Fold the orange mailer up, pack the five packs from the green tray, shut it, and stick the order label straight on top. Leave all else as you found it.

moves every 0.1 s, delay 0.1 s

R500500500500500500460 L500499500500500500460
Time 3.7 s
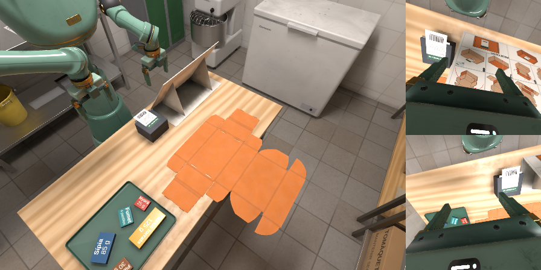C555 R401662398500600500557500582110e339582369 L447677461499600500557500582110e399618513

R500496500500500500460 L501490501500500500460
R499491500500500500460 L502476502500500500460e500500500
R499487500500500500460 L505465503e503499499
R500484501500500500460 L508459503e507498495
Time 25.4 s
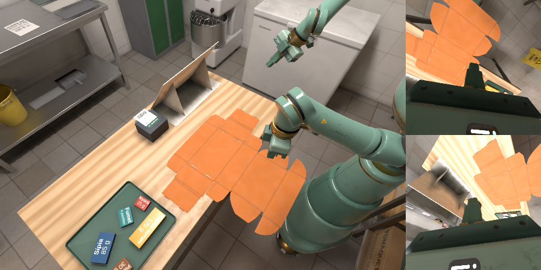C555 R571646442458590511535527410000e650571473 L555652338500600500472500404000e622609314

R522512503488529485500
R520508500490525486500
R518506498491522487500
R515504497493519489500
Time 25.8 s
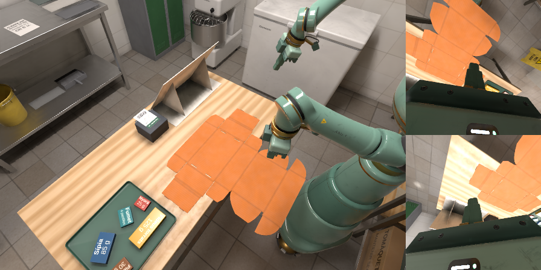C555 R580651443485599507494506400000e649571472 L555652338500600500472500404000e622609314

R513502497494516491500
R511501497495513492500
R508500497497510494500
R506500497498506496500
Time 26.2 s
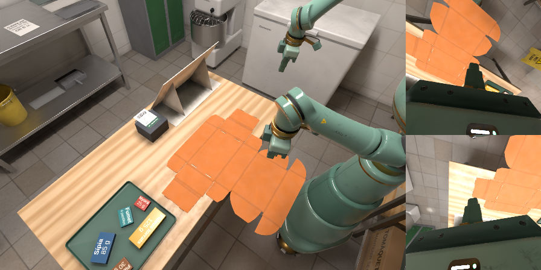C555 R585652442497600501476501403000e648571471 L555652338500600500472500404000e622609314

R503500499499503498500
hold
R501499500
R501499500500500500500
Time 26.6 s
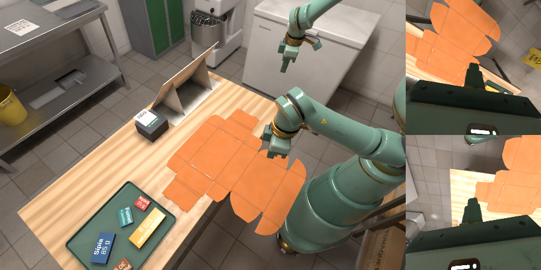C555 R586652441500600500472500404000e648571471 L555652338500600500472500404000e622609314

hold
hold
Le495499486
L500499500e489498472
R500500499 Le485495466
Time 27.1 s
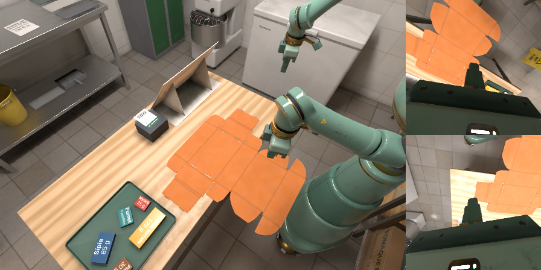C555 R586652441500600500472500404000e648571471 L555652339500600500471500404000e619609309

Le483491465
Le482487466
Le481484468
L500499500e480481470
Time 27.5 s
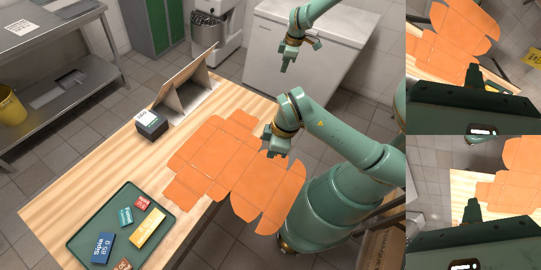C555 R586652441500600500472500404000e648571471 L555652338500600500471499404000e612604295

Le480478473
Le480476476
L500499499e481474480
Le481473483
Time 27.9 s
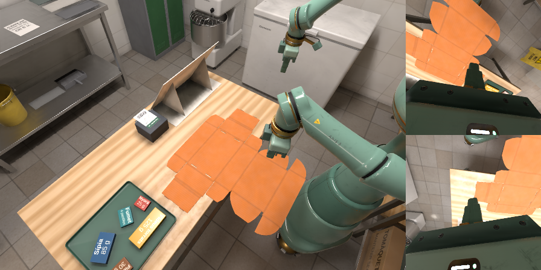C555 R586652441500600500472500404000e648571471 L555652338500600500471499404000e603594285

Le482472486
Le483472489
Le484471492
Le485471495
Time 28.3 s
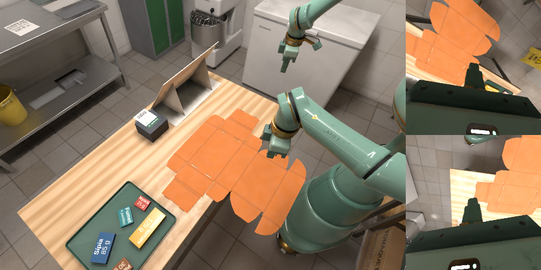C555 R586652441500600500472500404000e648571471 L555652338500600500471500404000e596582280

Le485471498
Le486471501
Le489475502
hold
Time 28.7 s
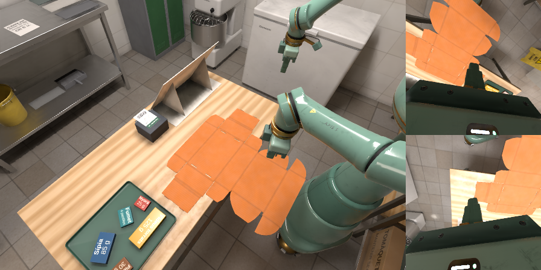C555 R586652441500600500472500404000e648571471 L555652338500600500471500404000e590570280

hold
L500499500
hold
hold
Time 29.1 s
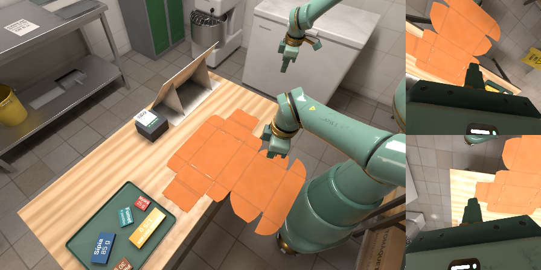C555 R586652441500600500472500404000e648571471 L555652338500600500471500404000e590569280

R501501500 L501501500
R501506500e502511499 L501506500e501508499
R501512500e503519499 L500512500e502516499
R500518500e502523499 L500518500e502523499
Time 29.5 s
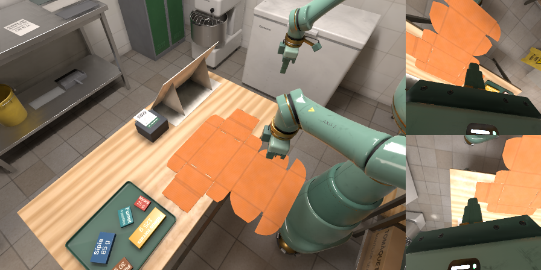C555 R586655441500600500472500404000e648576471 L555655338500600500471500404000e590573280

R499521500e501525499 L500522500e502526499
R501527499e501529498 L501527499e503529500
R501524499e501526498 L500524500e502526499
R500520500500500500500e501523500 L501520500e501523499
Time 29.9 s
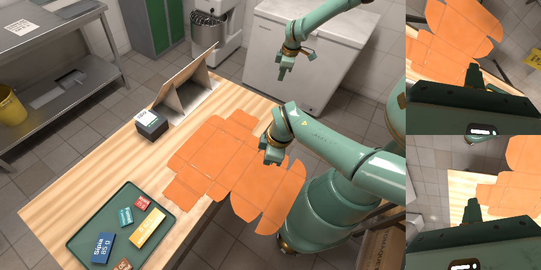C555 R586666441500600500472500404000e649587470 L555666338500600500471500404000e591585281

R500519500e501522500 L501519500e501523498
R501520500e501523500 L500520500e501523499
R501521500e501523500 L500521500e501523499
R500521500e500523500 L501521500e501523499
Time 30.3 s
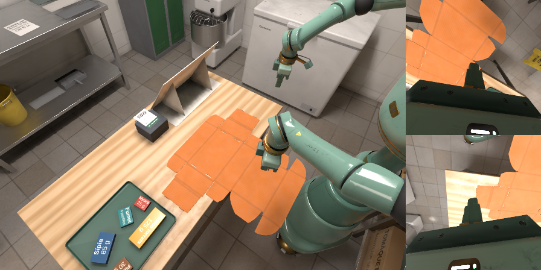C555 R586675441500600500472500404000e649597470 L555675338500600500471500404000e591595280

R500520500e500523500 L501521500e501523499
R500520500e500522500 L500520500e500522499
R501520500e500522501 L500519499e500522499
R501520500e501522501 L500519499e500523498
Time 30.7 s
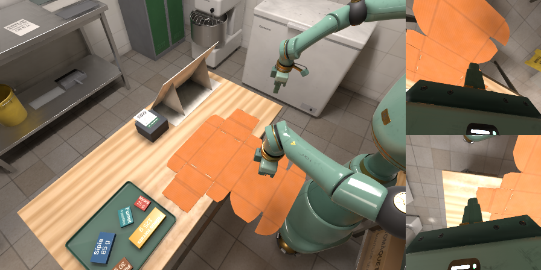C555 R586684441500600500472500404000e649607470 L555684338500600500471500404000e591605280

R501519500e501523501 L500520500e500523499
R500519500e500523501 L501520500e500523499
R500519500e500523501 L501519500e500523498
R500517500e500522502 L501517500e500523497
